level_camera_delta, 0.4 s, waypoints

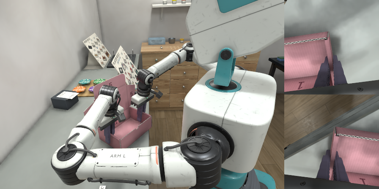R -36 597 827, -14 98 11, -64 0 -77, 9. L -177 588 658, -14 98 11, -64 0 -77, 9. Base. Camera 625, -2 48 88, 100 4 0

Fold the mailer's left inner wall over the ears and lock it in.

R501503500499500499491 L501518500500500499499 B500500500
